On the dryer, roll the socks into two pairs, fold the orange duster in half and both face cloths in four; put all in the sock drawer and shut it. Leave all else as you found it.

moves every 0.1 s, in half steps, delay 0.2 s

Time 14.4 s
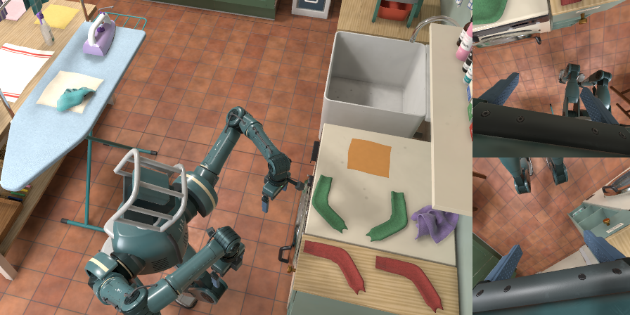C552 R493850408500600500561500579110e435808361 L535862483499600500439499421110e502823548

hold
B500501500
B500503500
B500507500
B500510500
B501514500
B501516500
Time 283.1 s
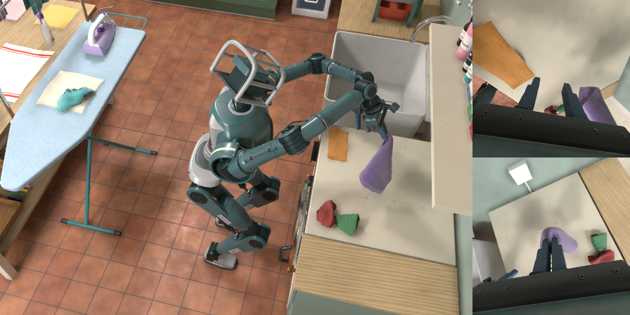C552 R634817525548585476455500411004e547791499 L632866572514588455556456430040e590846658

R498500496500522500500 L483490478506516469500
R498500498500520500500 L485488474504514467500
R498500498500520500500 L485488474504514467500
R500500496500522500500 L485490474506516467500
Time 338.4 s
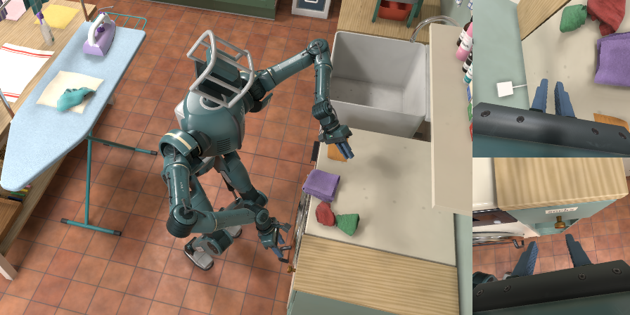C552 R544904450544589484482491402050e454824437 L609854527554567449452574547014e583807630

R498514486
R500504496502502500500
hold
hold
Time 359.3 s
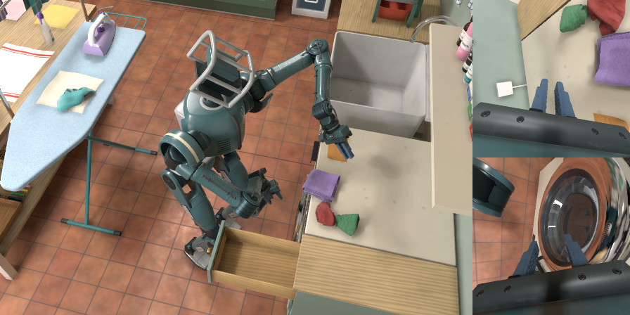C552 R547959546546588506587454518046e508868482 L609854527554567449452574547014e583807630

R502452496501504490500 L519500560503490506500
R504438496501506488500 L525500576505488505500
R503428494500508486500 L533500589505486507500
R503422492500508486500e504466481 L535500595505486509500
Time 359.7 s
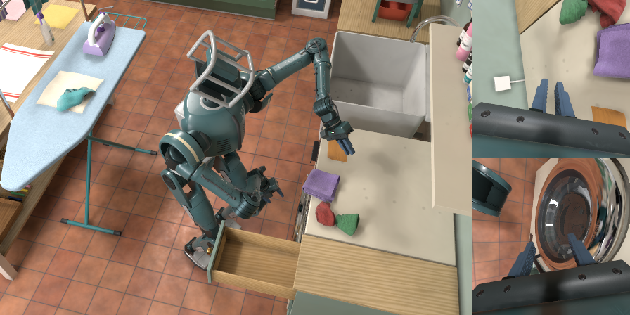C552 R547951545551586505584449516058e508864478 L612854536555569453447572545014e581812640

R503422492500510486500e504466483 L536500598505484509500
R505422491500510484500e502470486 L534502599505484507500
R505424491500508484500e500472484 L534502599507484507500
R505424489500508484500e500472486 L534502597507484509500
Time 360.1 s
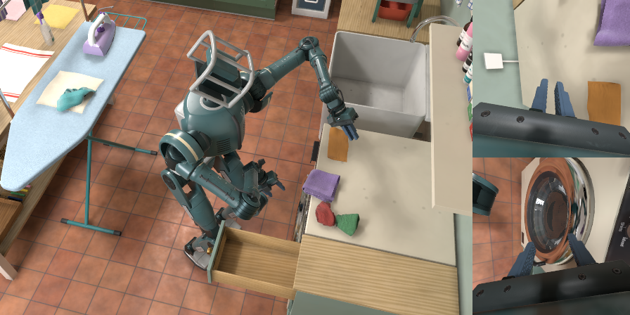C552 R547935543560580501579440511058e508858475 L619854556555574461439567541014e574822653

R509424487502512480500e501476492 L536502596505484509500
R514422484501516474500e510464499 L536502596505484507500
R520422480501516472500e522438514 L534502597507484507500
R528422479500516470500e529418525 L534502597507484509500
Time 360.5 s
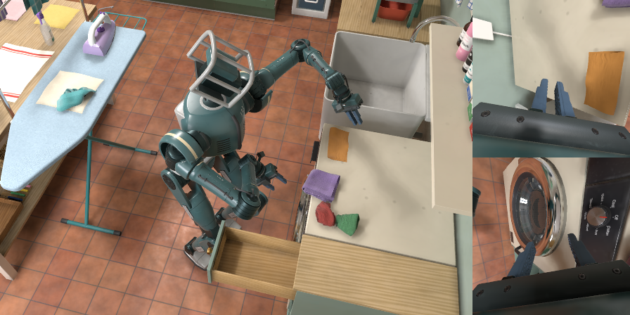C552 R549918541571571497571430504058e509851472 L627854577554579470430562536014e567833661

R535426476500518470500e528416533 L534504597505484511500
R540430477500518470500e522430532 L534504597503486512500
R542440481501516472500e516442532 L533504595503486510500
R544450483499514474500e513452529 L534504597503486510500
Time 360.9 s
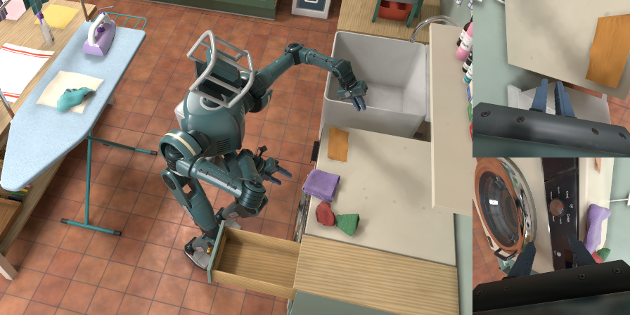C552 R555902536584553488553416496058e514834478 L634855598551584480422555530014e563840665

R539468487500510482500e508474519 L534508597503486512500
R531476490501506488500 L533504595503486512500
R517488494499504492500 L533506595505488509500
L533508595505488509500
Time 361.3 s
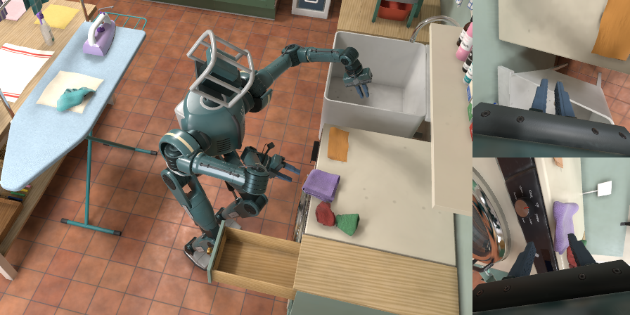C552 R564892533590539480538408492058e516827483 L641855619546588486415548523014e561842666

L531506589503488510500
L527504579503488510500
L521504562503490508500
L515504545502492504500
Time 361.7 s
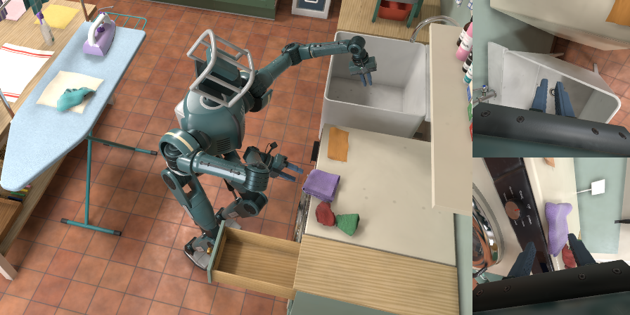C552 R565891533591537479536407492058e516827483 L648857638540591492410540516014e562839665

L509500523502496502500
hold
hold
hold
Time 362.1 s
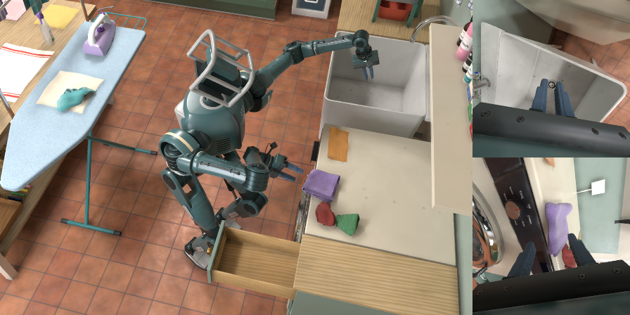C552 R565891533591537479536407492058e516827483 L651857646537593495408537513014e563838665

L501490494500506496500
L505476489499512492500
L506458481499518488500
L505446477498524484500
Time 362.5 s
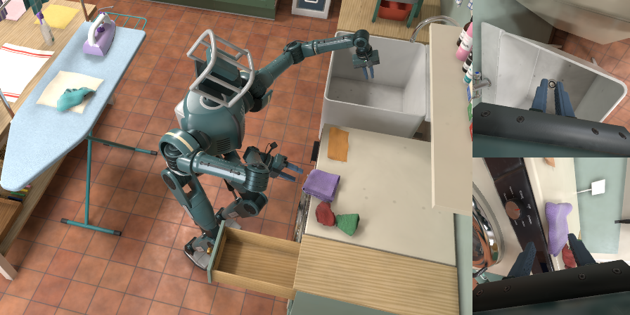C552 R565891533591537479536407492058e516827483 L651855646538592493409539515014e563838665

L505434473498528480500
L503430473498530480500
L501428474499530478500
L499430476501530478500
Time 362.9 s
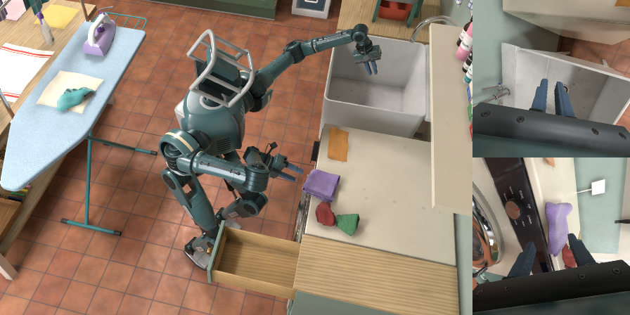C552 R565891533591537479536407492058e516827483 L652843641547587484419550530014e564836664

L495430478501528478500
L492430481501528476500
L490428481501528476500
L488428481501528476500
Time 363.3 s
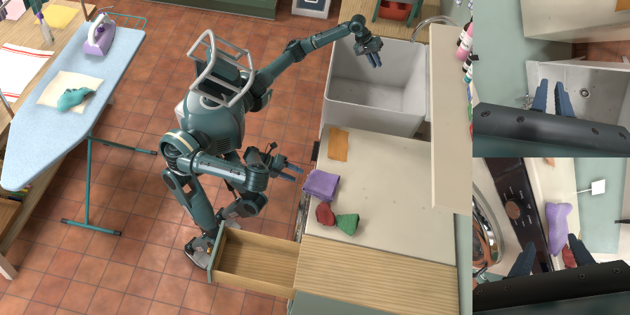C552 R565891533591537479536407492058e516827483 L651828635556579474436561547014e564834664

L486430484503526473500
L484432486505526473500
L480432488505524473500
L478432488505524473500
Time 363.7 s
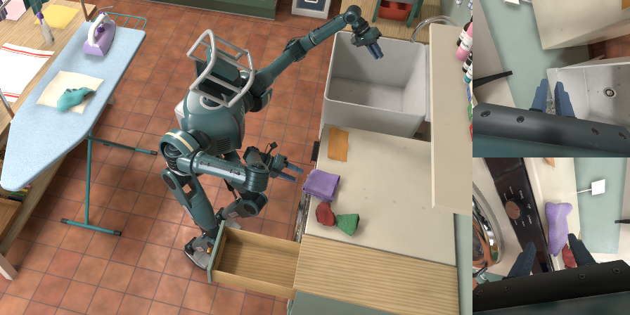C552 R565891533591537479536407492058e516827483 L649813632563568463459570559014e565832664

L475432489505524471500
L473432489505524471500
L473434491507522471500
L471436493507520471500
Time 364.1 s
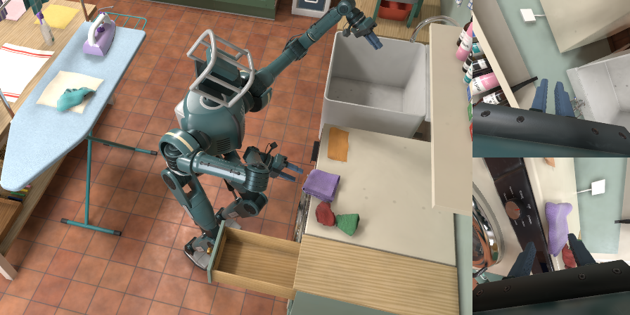C552 R565891533591537479536407492058e516827483 L643798629568556453486573567014e565831663

L467438496508518469500
L465438496508518469500
L463438496506520469500
L462440498506520469500
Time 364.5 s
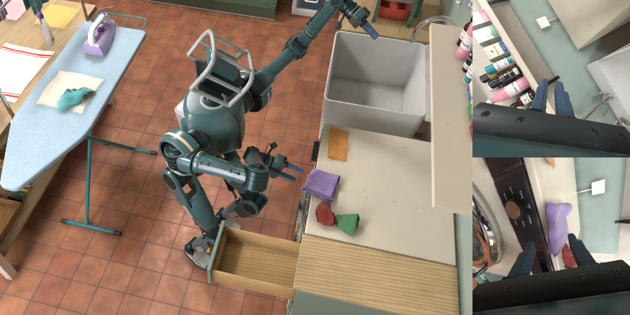C552 R565891533591537479536407492058e516827483 L637785628572544446512569572014e565829663

L460444501508516469500
L458446501508514469500
L458446501508514467500
L456448501510514467500
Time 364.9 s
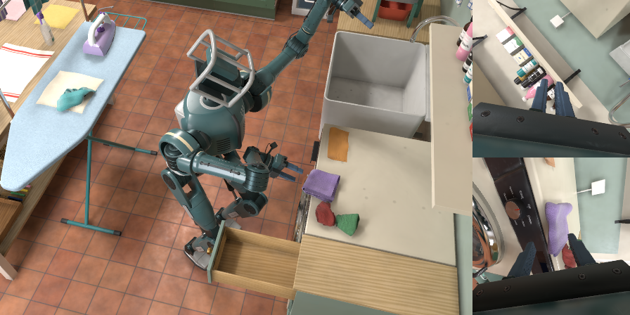C552 R565891533591537479536407492058e516827483 L628772627573531438536559572014e565827663

L456452503508514469500
L458458505507512471500
L468468504505508477500
L476478503504506485500
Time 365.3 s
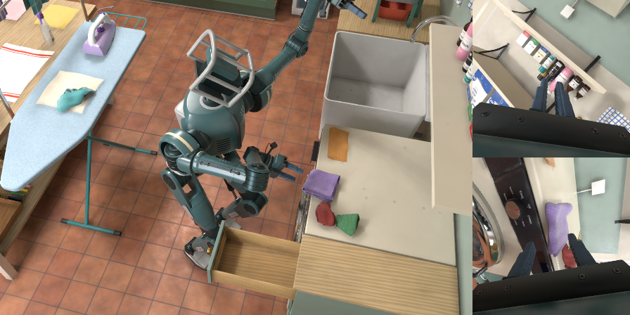C552 R565891533591537479536407492058e516827483 L619761628571518432556543571014e565826663

L488488501503504494500
L496496500
hold
hold
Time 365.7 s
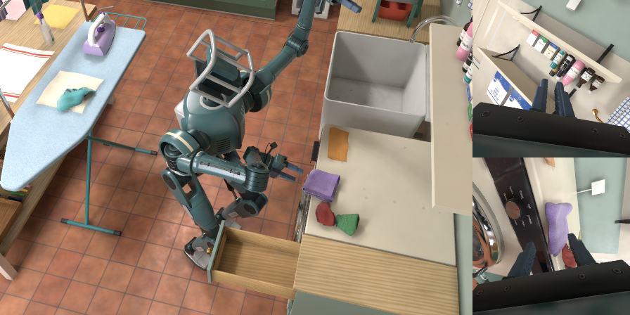C552 R565891533591537479536407492058e516827483 L614757628570513430563535570014e565825663

hold
hold
L502502500
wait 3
L509500509500494498500
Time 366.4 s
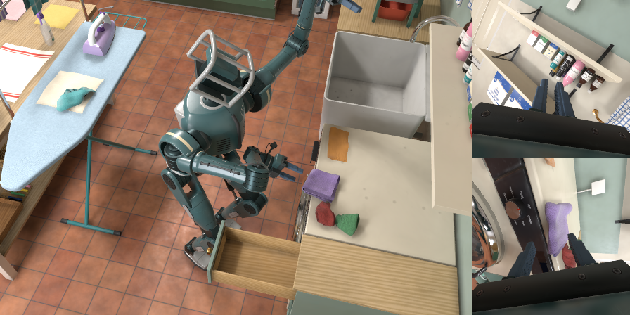C552 R565891533591537479536407492058e516827483 L615757628570513430562536570014e565825663

L517498522500486498500
L525498539500478500500
L530498551500470500500
L533498561500464500500
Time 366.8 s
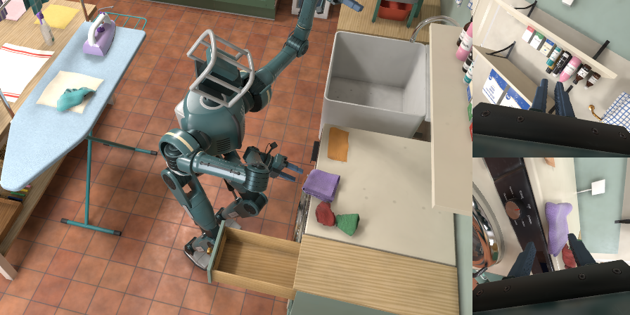C552 R565891533591537479536407492058e516827483 L618757633576513437556535575014e565825663

L532498569502462500500e507496493
L527498571502462500500
L523500572500462500500
L515498577500460500500
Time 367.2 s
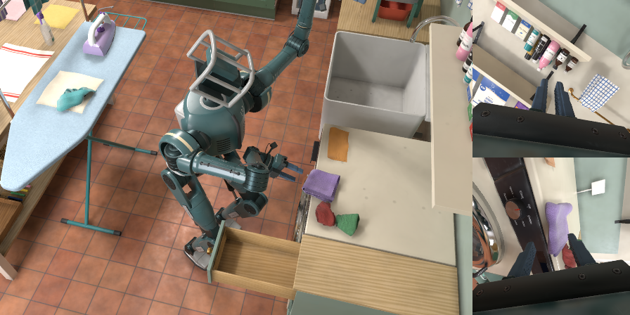C552 R565891533591537479536407492058e516827483 L624757647590513459535534587014e566825662

L511500577500460502500
L507500578500462502500
L503502578500462502500
L499502579500460502500
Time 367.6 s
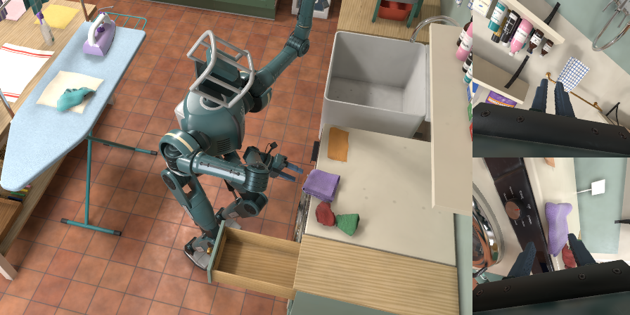C552 R565891533591537479536407492058e516827483 L627756663598513486509534593014e566824662

L495502577500460500500
L489502576498462500500
L483504579498462502500
L477504577498462504500
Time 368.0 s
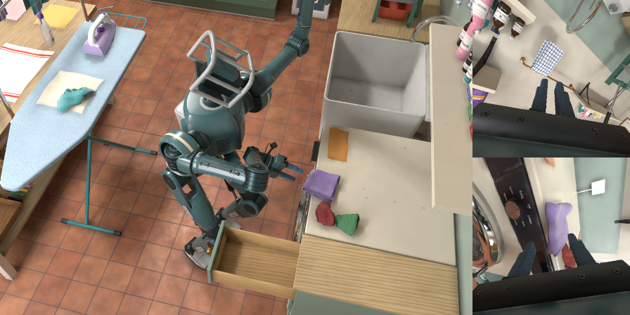C552 R565891533591537479536407492058e516827483 L626756680598513514482535592014e566824662

L471504576498460502500
L466504572498460502500
L464504571498462502500
L460504567498462504500
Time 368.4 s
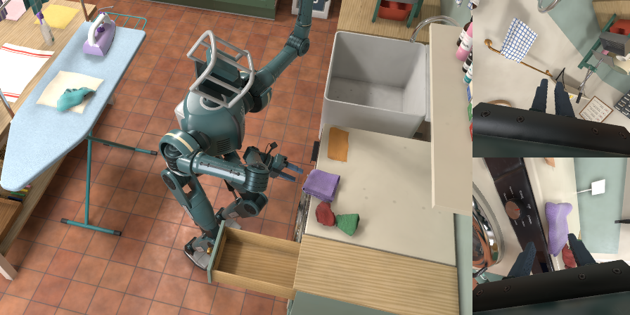C552 R565891533591537479536407492058e516827483 L620757696590515542456536582014e566824662

L453506566498462504500
L449508562498462504500
L447510561498462502500
L442510555496460502500
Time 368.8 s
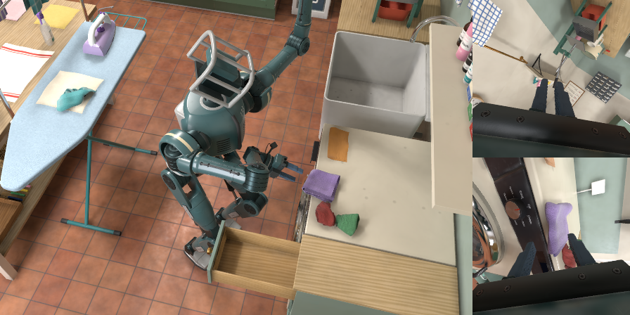C552 R565891533591537479536407492058e516827483 L610758710574518564434536566014e566823662

L439508549496460504500
L437508544496462504500
L432510542496462504500
L430510540496462504500
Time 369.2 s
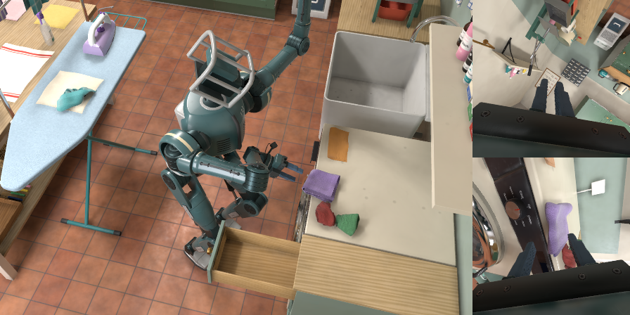C552 R565891533591537479536407492058e516827483 L597760721553521582418535544014e566823662

L430510534496462504500
L427508527496462504500
L424510521496462504500
L425510517495462505500
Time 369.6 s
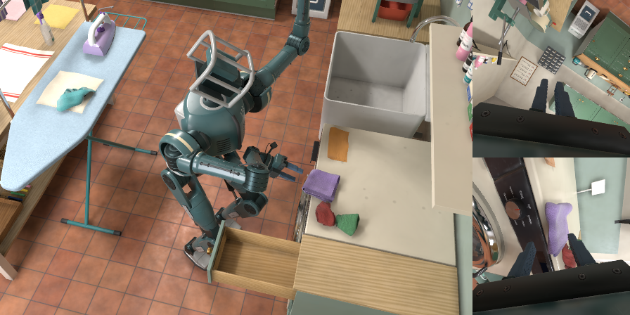C552 R565891533591537479536407492058e516827483 L582762729527525593408534518014e566822662

L427510513495462505500
L428508508495464507500
L434508504496468504500
L450506502496474504500
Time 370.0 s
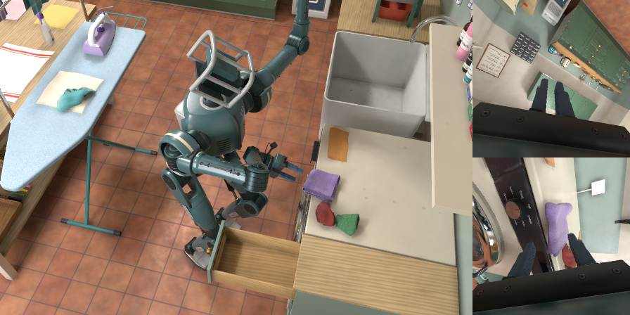C552 R565891533591537479536407492058e516827483 L566764731500529596405531491014e566822662

L464504500498482502500
L482502498500490502500
L494502499500496500500
L500500500
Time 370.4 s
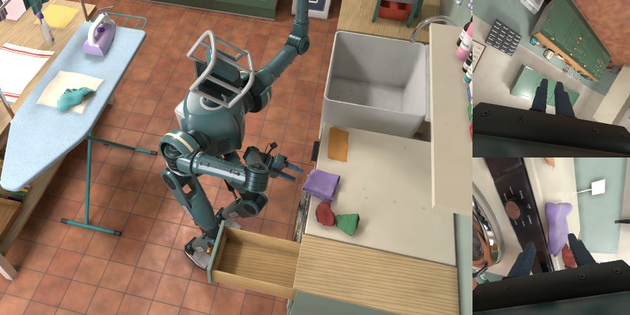C552 R565891533591537479536407492058e516827483 L557765731487530594407529477014e565822662

hold
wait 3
L500500502
hold
hold
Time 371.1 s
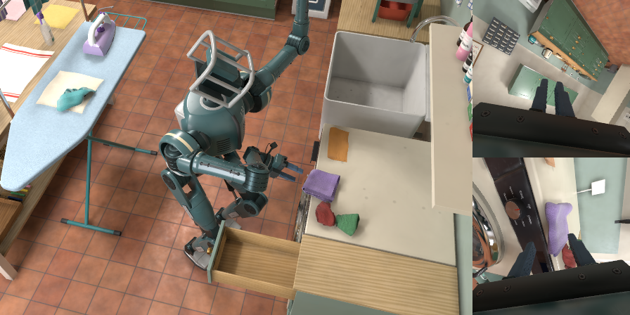C552 R565891533591537479536407492058e516827483 L557765732486530594407529477014e566822662

hold
L488500497498494502500
L471500495498486502500
L453502493496478504500
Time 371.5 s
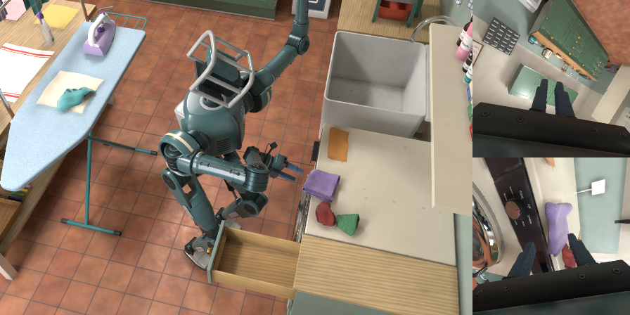C552 R565891533591537479536407492058e516827483 L556765732484531594407529475014e566822662

L440504489496472504500
L433504482495466507500
L429504478495462507500
L432502474495462507500
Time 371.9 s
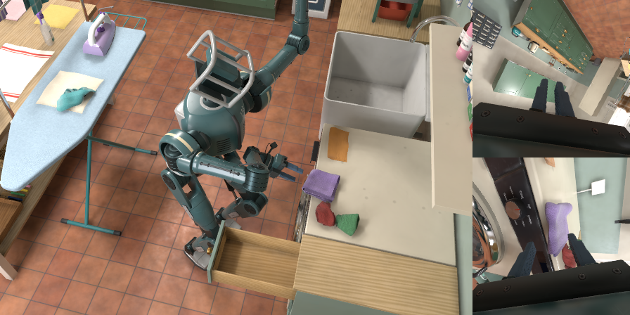C552 R565891533591537479536407492058e516827483 L544766729465532588413525457014e565821662

L434502470495462507500e507494493
L435500463495462507500
L439500459495462507500
L441502457493462507500
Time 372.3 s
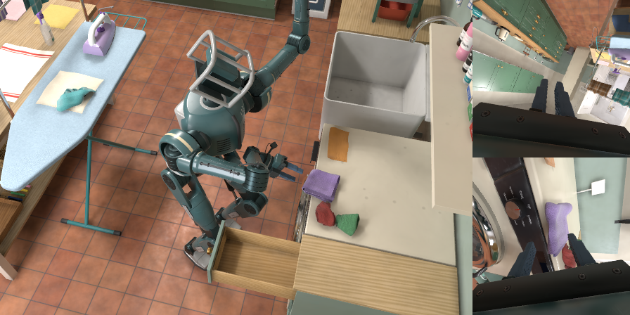C552 R565891533591537479536407492058e516827483 L530766722441534574428519434014e566820661

L444500454493462507500
L450498450493462507500
L455498447495462509500
L461496444493462509500
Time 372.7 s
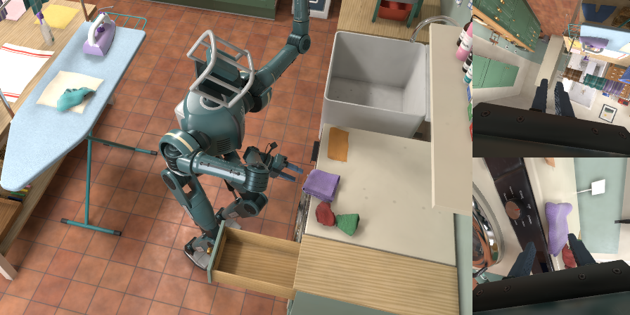C552 R565891533591537479536407492058e516827483 L518766713422534553448513415014e566820661

L463494442493462507500
L467492439493462507500e505492493
L470490437493462509500
L478488436493462509500
